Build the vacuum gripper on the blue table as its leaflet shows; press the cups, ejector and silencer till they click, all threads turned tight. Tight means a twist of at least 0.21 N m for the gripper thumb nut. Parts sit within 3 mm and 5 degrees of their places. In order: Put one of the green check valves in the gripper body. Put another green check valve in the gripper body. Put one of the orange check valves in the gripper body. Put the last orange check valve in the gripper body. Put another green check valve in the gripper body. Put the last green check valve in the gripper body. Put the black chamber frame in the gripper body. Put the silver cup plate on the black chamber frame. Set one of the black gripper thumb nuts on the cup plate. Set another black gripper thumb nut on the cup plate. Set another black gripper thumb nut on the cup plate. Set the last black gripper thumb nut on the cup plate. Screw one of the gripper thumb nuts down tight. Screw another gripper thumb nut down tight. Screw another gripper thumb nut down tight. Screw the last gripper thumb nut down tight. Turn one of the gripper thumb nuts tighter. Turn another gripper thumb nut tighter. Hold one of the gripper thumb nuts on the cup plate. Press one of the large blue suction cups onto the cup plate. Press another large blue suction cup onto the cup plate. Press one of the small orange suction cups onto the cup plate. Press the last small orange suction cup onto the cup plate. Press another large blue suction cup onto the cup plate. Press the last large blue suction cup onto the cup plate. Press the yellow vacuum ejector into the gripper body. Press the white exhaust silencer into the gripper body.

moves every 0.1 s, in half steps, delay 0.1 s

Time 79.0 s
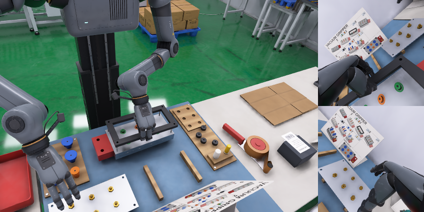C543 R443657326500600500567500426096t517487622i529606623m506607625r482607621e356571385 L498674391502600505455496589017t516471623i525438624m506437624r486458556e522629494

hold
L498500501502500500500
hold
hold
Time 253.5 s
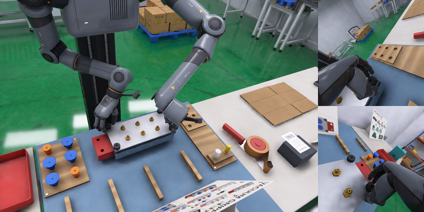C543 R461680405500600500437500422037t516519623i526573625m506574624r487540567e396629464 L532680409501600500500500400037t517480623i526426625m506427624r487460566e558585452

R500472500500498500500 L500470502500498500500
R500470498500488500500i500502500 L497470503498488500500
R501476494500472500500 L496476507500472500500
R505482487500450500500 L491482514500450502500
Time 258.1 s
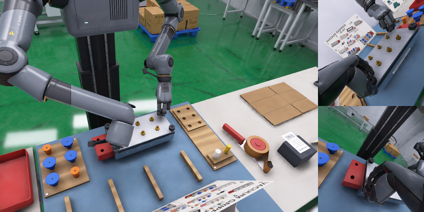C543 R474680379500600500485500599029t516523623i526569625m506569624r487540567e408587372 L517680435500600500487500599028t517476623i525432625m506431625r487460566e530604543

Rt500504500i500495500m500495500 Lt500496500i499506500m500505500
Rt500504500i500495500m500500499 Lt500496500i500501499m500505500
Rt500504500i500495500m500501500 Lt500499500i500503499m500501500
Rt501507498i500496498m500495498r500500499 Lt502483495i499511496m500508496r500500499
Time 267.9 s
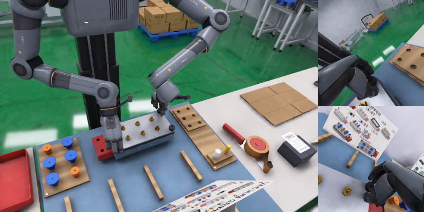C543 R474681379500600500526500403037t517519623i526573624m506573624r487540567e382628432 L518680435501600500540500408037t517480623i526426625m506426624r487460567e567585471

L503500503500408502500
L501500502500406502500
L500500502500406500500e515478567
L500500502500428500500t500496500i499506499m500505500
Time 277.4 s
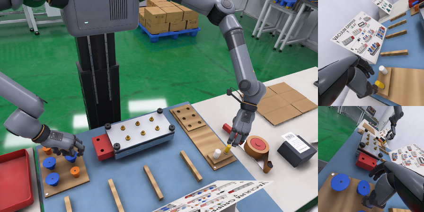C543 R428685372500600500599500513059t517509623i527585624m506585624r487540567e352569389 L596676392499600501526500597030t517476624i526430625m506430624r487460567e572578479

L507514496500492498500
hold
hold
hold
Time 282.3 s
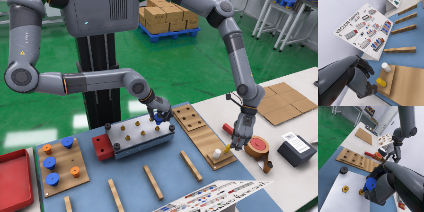C543 R515667409499600500599501512028t516525623i526569624m506570624r486543556e404610388 L597678392500600501522499598030t517476624i526430625m506430624r487460567e571578478

hold
R496512499501500494500
R494524499503500488500
R496530499
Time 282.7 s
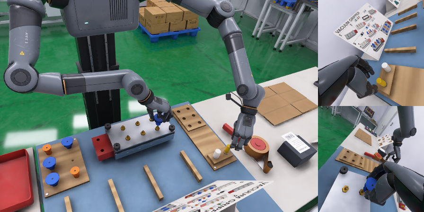C543 R514670409503600501599497512028t516525623i526569624m506570624r486543556e401612389 L597678392500600501522499597030t517476624i526430625m506430624r487460567e571578478

R498530500
R500530500t508543480
R500528500
R500524500
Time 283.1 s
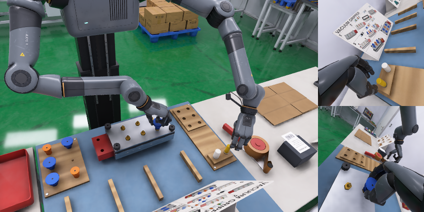C543 R514675408505600501599495512028t517524623i525568624m506569624r486543556e401613391 L597678392500600501522499597030t517476624i526430625m506430624r487460567e571578478

R498528500
R498522500t505544480i498477492m500478491
R500510502501500502500 L506504499
R500500500
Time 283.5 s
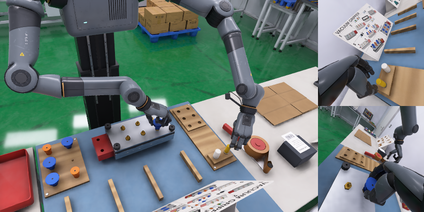C543 R514675408505600501599495512028t517524623i525568624m506570624r486543556e401613391 L596678392500600501522499597030t517476624i526430625m506430624r487460567e571578478

R500494502
R500492502
hold
L496498499
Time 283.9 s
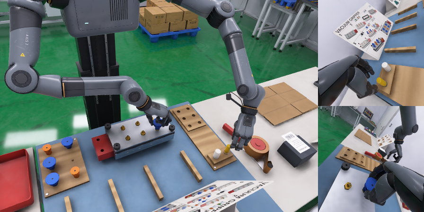C543 R514675408504600502599496512028t517524623i526569624m506570624r486543556e401613391 L597678392500600501522499598030t517476624i526430625m506430624r487460567e571578478

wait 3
R500494502t502524493i499488497m500488496
Rt500501500i500499500m500499500
Rt500499500i500501500m500501500
Rt500499500i500501500m500501500
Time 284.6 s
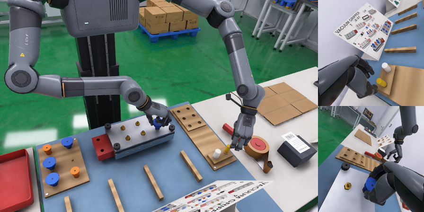C543 R514675408505600502599495512031t517522623i526570625m506571625r486543556e401613391 L597678392500600501522499598030t517476624i526430625m506430624r487460567e571578478

Rt500499500i500502500m500502500
R498498500t500499500i500503500m500502500
Rt500493500i501509500m500508500r500498504
Rt501487499i501513499m500513499r500499505
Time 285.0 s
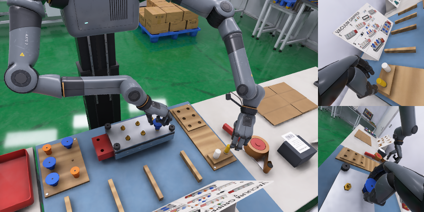C543 R514674409505600502599495512036t516520623i526573625m506574625r486543556e401613391 L597678392500600501522499598030t517476624i526430625m506430624r487460567e571578478

Rt501489500i501510500m500509499r500499505
Rt500495500i500504500r500499506
hold
Rr500499504
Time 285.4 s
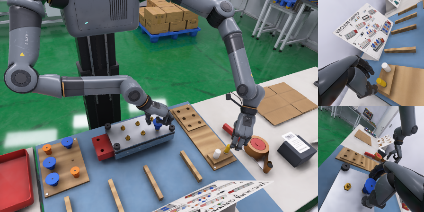C543 R514674409505600502599495512058t517509623i527583625m506584624r487541563e401613391 L597678392500600501522499598030t517476624i526430625m506430624r487460567e571578478

hold
Rr500499502
hold
Rr500500501
hold
R500492500
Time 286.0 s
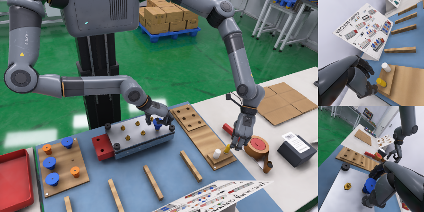C543 R514674408505600502599495512056t517510623i527583625m506584624r487540567e401613391 L597678392500600501522499597030t517476624i526430625m506430624r487460567e571578478

R500476500
R494466499e493484484
R486464497
R461474491t500499500i500502500m500501500
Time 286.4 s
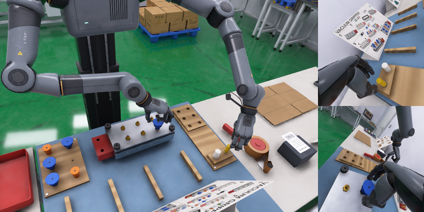C543 R513668408505600502599495512056t517510623i527583625m506584624r487540567e399610388 L597678392500600501522499598030t517476624i526430625m506430624r487460567e571578478

R427486485
R396494478500500502500
R379498474
R373500473
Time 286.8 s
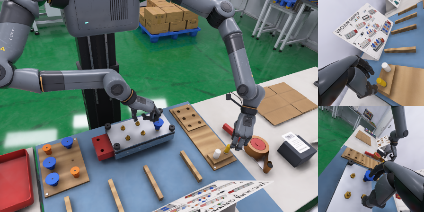C543 R493666404504600501599496512058t517509623i527585625m506584624r487540567e380604387 L597678392500600501522499597030t517476624i526430625m506430624r487460567e571578478

R373502473500500502500
R373502473501500504500
R371502472501500504500
R373502473
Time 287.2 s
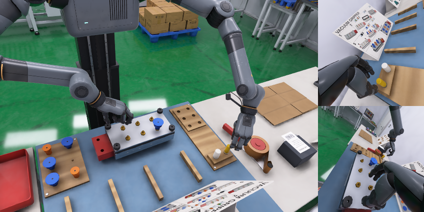C543 R465666398503600501599497512058t517509623i527585625m506584624r487540567e357587391 L597678392500600501522499597030t517476624i526430625m506430624r487460567e571578478

R371504472500500502500
R373508473
R373516471499500504500
R381532474
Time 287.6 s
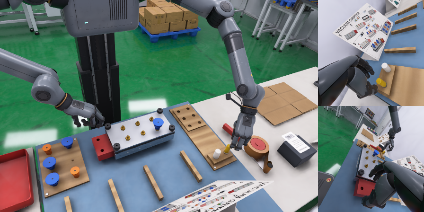C543 R437667392502600500599498512058t517509623i527585625m506585624r487540567e345564397 L597678392500600501522499597030t517476624i526430625m506430624r487460567e571578478

R395552476
R423564480501500502500
R456566488
R481554495
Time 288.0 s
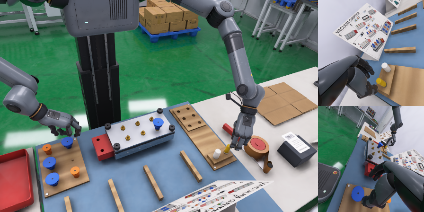C543 R420680388501600500599499512058t517509623i527585625m506585624r487540567e345560395 L597678392500600501522499598030t517476624i526430625m506430624r487460567e571578478

R494532501
R498514500
R500506500
R500502500
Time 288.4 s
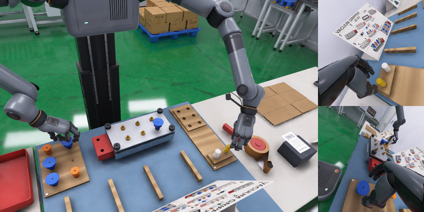C543 R419685388501600501599499512058t517509623i527585625m506585624r487540567e346564394 L597678392500600501522499598030t517476624i526430625m506430624r487460567e571578478

hold
hold
hold
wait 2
R501518506
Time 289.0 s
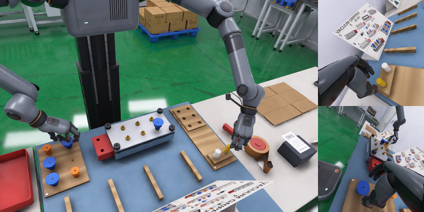C543 R419685388500600500599499512058t517509623i527585625m506585624r487540567e346564395 L597678392500600501522499598030t517476624i526430625m506430624r487460567e571578478

R500534510
R499540512498500501500
R500538508t500504500i500497500m500498500
R498526508t500506500i500495500m500495500
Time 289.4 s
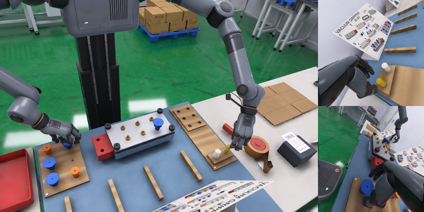C543 R419692390500600500599500512058t517509623i527585625m506584624r487540567e345573398 L597678392500600501522499597030t517476624i526430625m506430624r487460567e571578478

R501510502
Rt500505500i500495500m500495500
Rt500504500i500495500m500495500
Ri500495500
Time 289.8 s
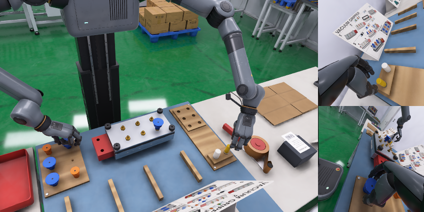C543 R420694391500600499599500512047t517515623i526579625m506579624r487540567e345574398 L597678392500600501522499597030t517476624i526430625m506430624r487460567e571578478

Rt500503500i500495500m500496500
Rt500503500i500495500m500496500
Rt500504500i500495500m500496500
Ri500495500m500496500
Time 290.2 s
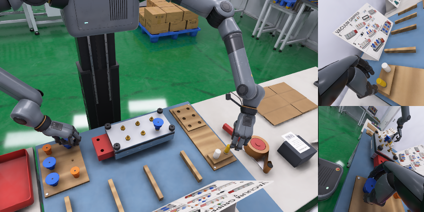C543 R420694391500600499599500512037t517519623i526573625m506574624r487540567e345574399 L597678392500600501522499598030t517476624i526430625m506430624r487460567e571578478

Rt500504500i500495500m500496500
Rt500499500i500497500m500496500
Rt501500500i500499500m500501500
R498496500t502518496i499491498m500493498r500500498
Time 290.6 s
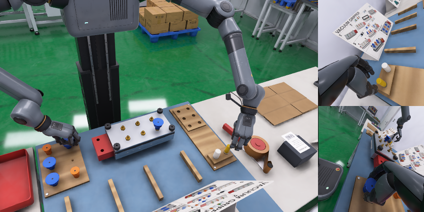C543 R420694391500600499599500512034t517519624i526569625m506570624r487540567e345574399 L597678392500600501522499598030t517476624i526430625m506430624r487460567e571578478

R498482500t504536488i499483494m500486494r500500497
R502462500t505546480i498476491m500478491
R504430501i498476491r500500497
R513404507t505544480i498475491m500477490r500500497
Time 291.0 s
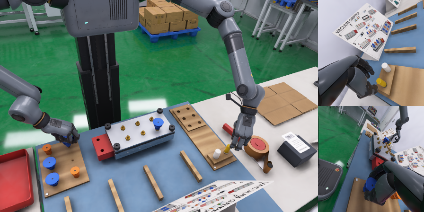C543 R420685391500600499599500512028t516524623i525568624m506570624r487540564e343567399 L597678392500600501522499597030t517476624i526430625m506430624r487460567e571578478

R543402516
R575420530r500500497
R602446538
R618470540e519588488
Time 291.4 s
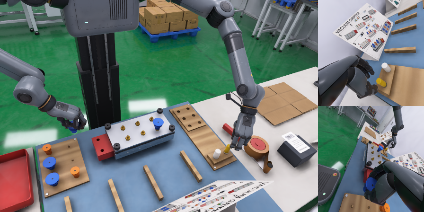C543 R434668396499600499599501512028t516524623i525568624m506570624r487540560e342565401 L597678392500600501522499598030t517476624i526430625m506430624r487460567e571578478

R626486542t507543480r500501497
R629494544
R627498544
R627498546
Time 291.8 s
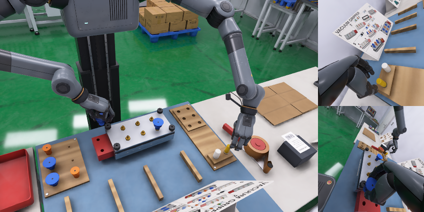C543 R462667405499600500599501512028t516524623i525568625m506570624r487541558e353592398 L597678392500600501522499597030t517476624i526430625m506430624r487460567e571578478

R626498548r500501499
R626498548
R627498546
R622498543
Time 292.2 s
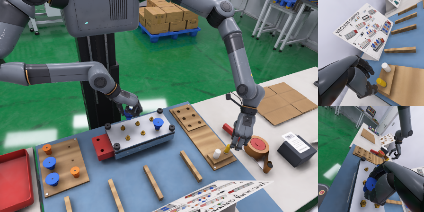C543 R489667415499600500599501512028t516524623i525568625m506570624r486542557e378613397 L597678392500600501522499598030t517476624i526430625m506430624r487460567e571578478

R602498538
R577500530
R545502519
R521504509
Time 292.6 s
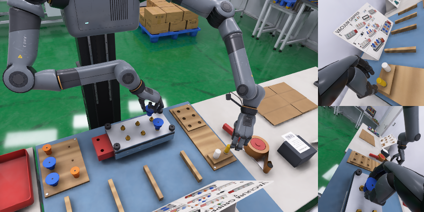C543 R507667421499600500599501512028t516524623i525568625m506570624r486542557e396619399 L597678392500600501522499598030t517476624i526430625m506430624r487460567e571578478

R508504502
R502502500
hold
hold
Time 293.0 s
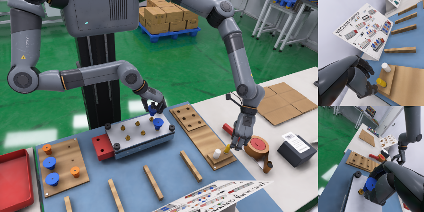C543 R508668422500600500599501512028t516524623i525568625m506570624r486542557e397619400 L597678392500600501522499598030t517476624i526430625m506430624r487460567e571578478

hold
R500500500
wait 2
R496512501501500494500
R494524501502500490500
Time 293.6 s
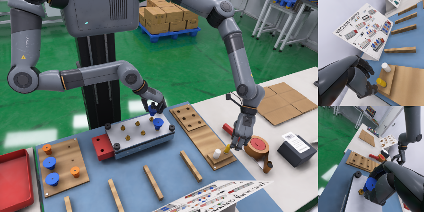C543 R508668422500600500599500512028t516524623i525568625m506570624r486542557e396620400 L597678392500600501522499597030t517476624i526430625m506430624r487460567e571578478

R494530501502500492500
R496530499
R498528500
R500526500
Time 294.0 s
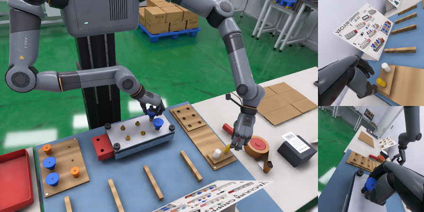C543 R507674422505600501599495512028t516524623i525568625m506570624r486542557e394621403 L597678392500600501522499597030t517476624i526430625m506430624r487460567e571578478

R500524500
R498530500
R498522500
R498510500
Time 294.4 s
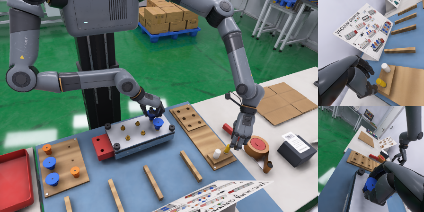C543 R507675422506600500599494512027t516524623i525568624m506570624r486542557e394621403 L596678392500600501522499597030t517476624i526430625m506430624r487460567e571578478

R500502500 L506504499
R498494500 L504500501
R498492500 L498498500
hold
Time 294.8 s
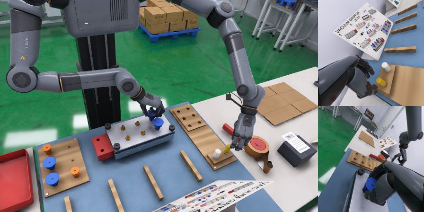C543 R507675422504600501599496512028t516524623i525568625m506570624r486542557e394621403 L597679392500600501522499598030t517476624i526430625m506430624r487460567e571579478

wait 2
Rt504534487i498481494m500483493
Rt501512497i499493498m500494498
Rt500499500i500501500m500501500
Rt500499500i500501500m500501500
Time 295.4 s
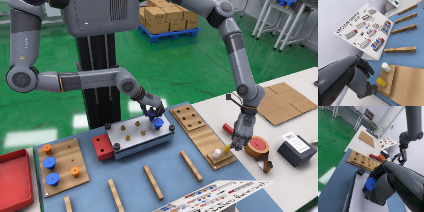C543 R507675422505600501599495512031t516523623i526570625m506571624r486542557e394621403 L597678392500600501522499598030t517476624i526430625m506430624r487460567e571578478

Rt500499500i500501500m500501500
Rt500499500i500502500m500502500
Rt500495500i500505500m500505500r500499502
Rt501489500i501511500m500512500r500499505
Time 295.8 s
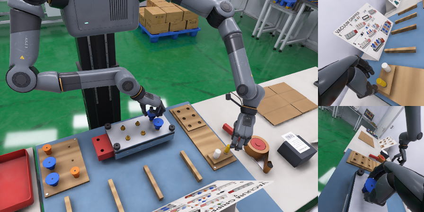C543 R507674422505600501599495512036t516520623i526573625m506574624r487542557e394621403 L597678392500600501522499598030t517476624i526430625m506430624r487460567e571578478

Rt501488500i501513499m500512500r500498506
Rt501493500i501508499m500506500r500499506
Ri500502500r500499505
Rr500500504
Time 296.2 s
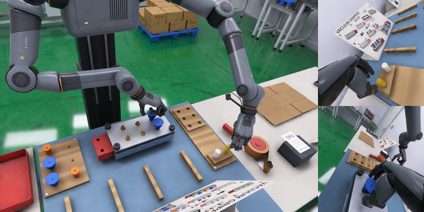C543 R507674422505600501599495512057t517510623i527584624m506584624r487540564e394621402 L597678392500600501522499597030t517476624i526430625m506430624r487460567e571578478

hold
hold
hold
R498484500
R498468500e500488484
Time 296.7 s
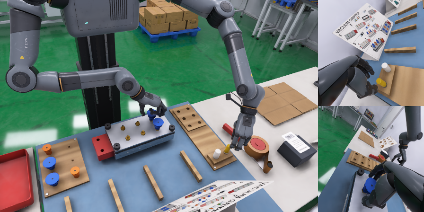C543 R507674422504600501599495512056t517510623i527583625m506583624r487540566e393621402 L597678392500600501522499597030t517476624i526430625m506430624r487460567e571578478

R493464494e494484480
R483468484t500504500i500498500m500497500e484484482
R458480459t500506500i500495500m500495500
R432490437m500495500
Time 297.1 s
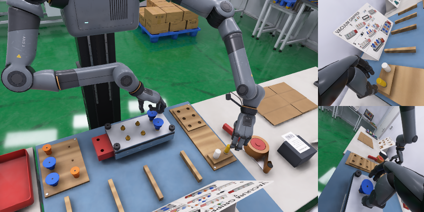C543 R505667419505600501599495512054t517511623i527582625m506582625r487540566e389617398 L597678392500600501522499598030t517476624i526430625m506430624r487460567e571578478

R414496418500500502500t500505500i500497500m500498500
R408500411t501517498i499492499m500492498r500500498
R406502408501498502500t500503500i500497500m500498500r500499500
R406500410t500497501i500501500m500500501r500500501
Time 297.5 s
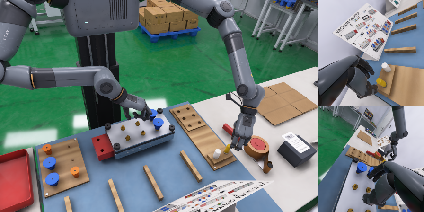C543 R486666402504600500599496512036t517523623i526575624m506575624r487540566e370603392 L597678392500600501522499597030t517476624i526430625m506430624r487460567e571578478

R406500410499500504500m500503501r500500501
R406500410
R406502408
R406504408500500502500
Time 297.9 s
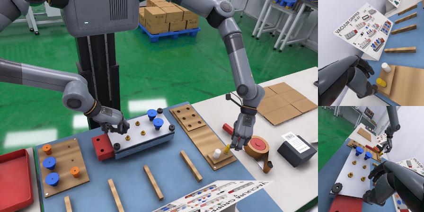C543 R465666382503600500599497513044t517516624i526578625m506577625r487540567e358583388 L597678392500600501522499597030t517476624i526430625m506430624r487460567e571578478

R406510408
R410520411501500504500
R416540419
R429558432
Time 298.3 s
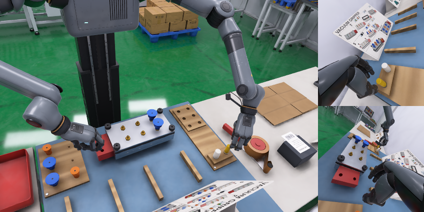C543 R445669363501600500599499513045t517516624i526578625m506577625r487540567e354571387 L597678392500600501522499598030t517476624i526430625m506430624r487460567e571578478

R453568456
R478564480
R493544494
R498522500
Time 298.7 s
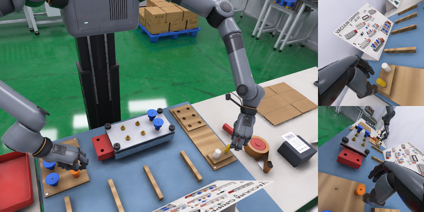C543 R437683355501600501599499513045t517516624i526578625m506577625r487540567e357578387 L597678392500600501522499598030t517476624i526430625m506430624r487460567e571578478

R500508500
R500504502
hold
hold
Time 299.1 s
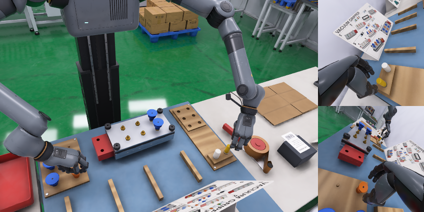C543 R436685355501600500599499513045t517516624i526578625m506577625r487540567e357579387 L597678392500600501522499598030t517476624i526430625m506430624r487460567e571578478

hold
hold
hold
R503516505
R504534511500502502500
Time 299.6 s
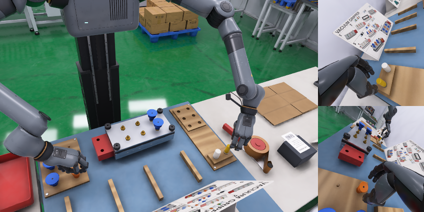C543 R436685355501600500599499513045t517516624i526578625m506577625r487540567e358580387 L597678392500600501522499598030t517476624i526430625m506430624r487460567e571578478

R501542515
R499538512t500505500i500497500m500497500
R499526506t500507500i500495500m500495500
R500510502t500507500m500495500
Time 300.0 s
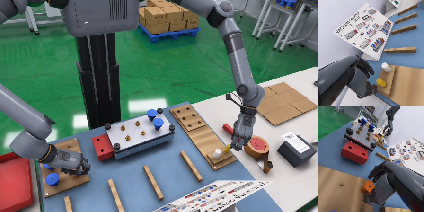C543 R437693357500600500599500512042t517518624i526577625m506576625r487540567e360585388 L597678392500600501522499597030t517476624i526430625m506430624r487460567e571578478

Rt500506500i500495500m500495500
Rt500505500i500495500m500495500
Rt500505500i500495500m500495500
R500500500t500505500i500495500m500495500
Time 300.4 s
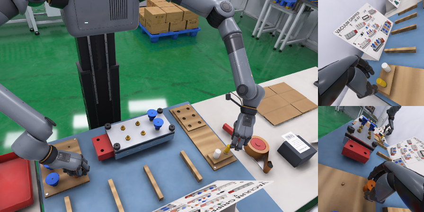C543 R437694357500600500599500512028t517525624i526570625m506570625r487540567e360585388 L597678392500600501522499598030t517476624i526430625m506430624r487460567e571578478

Rt500505500i500495500m500495500
Rt500505500i500495500m500495500
Rt500500499i499495500m500500499
Rt501511497i500496499m500496498
